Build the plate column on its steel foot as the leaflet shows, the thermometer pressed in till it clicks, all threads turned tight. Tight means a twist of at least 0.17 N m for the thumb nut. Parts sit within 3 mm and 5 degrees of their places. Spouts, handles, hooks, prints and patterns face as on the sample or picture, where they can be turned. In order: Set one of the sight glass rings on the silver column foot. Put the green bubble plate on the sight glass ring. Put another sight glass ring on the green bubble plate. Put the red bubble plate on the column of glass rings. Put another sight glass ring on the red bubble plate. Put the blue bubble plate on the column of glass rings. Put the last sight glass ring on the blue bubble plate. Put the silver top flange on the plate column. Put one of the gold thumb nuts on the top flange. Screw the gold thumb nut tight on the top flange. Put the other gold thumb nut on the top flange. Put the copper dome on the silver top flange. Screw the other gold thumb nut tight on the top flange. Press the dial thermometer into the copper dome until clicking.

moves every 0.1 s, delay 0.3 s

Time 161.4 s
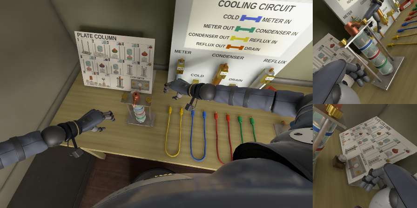C560 R515661357474594521426466558035t515522625i524572625m507572625r490540566l479539559e607590296 L438661316524594524434534433043t515482624i524424625m507425625r490460566l479461560e364581241 E485560

Re498490509
Re498489509
Re497489510
Re497489510
Re496488511
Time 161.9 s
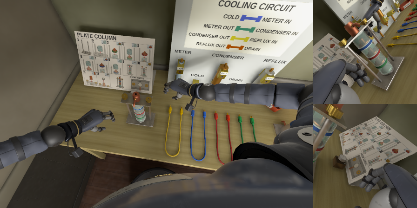C560 R515661357473594521426466558035t515522625i524572625m507572625r490540566l479539559e607584301 L438661316524594524434534433043t515482624i524424625m507425625r490460566l479461560e364581241 E485560

Re495488511
Re494486512
Re492485514
Re491484515
Re489482516
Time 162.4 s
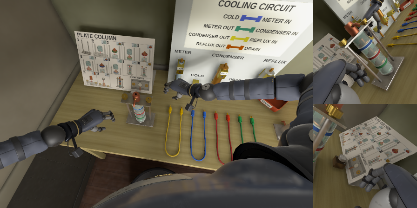C560 R515661357473594522426466558035t515522625i524572625m507572625r490540566l479539559e605578307 L438661316524594524434534433043t515482624i524424625m507425625r490460566l479461560e364581241 E485560

Re487480517
Re483479519
Re482480518
hold
hold
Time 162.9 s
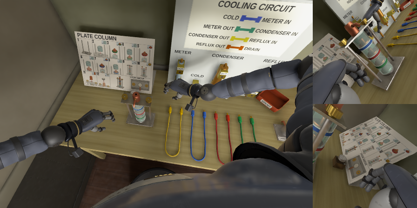C560 R515661357473594522426466558035t515522625i524572625m507572625r490540566l479539559e600569315 L438661316524594524434534433043t515482624i524424625m507425625r490460566l479461560e364581241 E485560

hold
hold
hold
R489502504495497498500t500494500i500506500m500507501
R477503509489494496500e480499513
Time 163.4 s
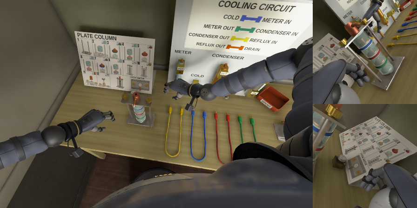C560 R515661357473594522426466558035t515522625i524572625m507572625r490540566l479539559e595564319 L438661316524594524434534433043t515482624i524424625m507425625r490460566l479461560e364581241 E485560

R465503516487494494500m500505500e469500518
R456503520488495494500e455499523
R451503522489495495500e447499523
R451503522490496495500
R451506518492498496500
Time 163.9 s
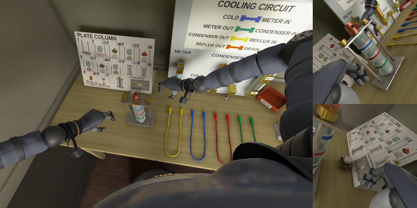C560 R506663361477597508421477557047t515516625i524577625m507578626r490540566l479539559e587564324 L438661316524594524434534433043t515482624i524424625m507425625r490460566l479461560e364581241 E485560

R451508514494499497500
R452511510495499497500
R453512509496499497500e451522496
R461512506497500498500
R473511503498501499500
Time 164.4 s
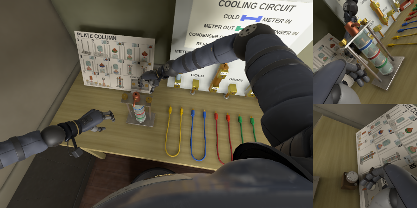C560 R480666370485598488416494555047t515516625i524578625m507578625r490540566l479539559e558567333 L438661316524594524434534433043t515482624i524424625m507425625r490460566l479461560e364580241 E485560

R487506502499501499500
R497502501
R501499501
hold
hold
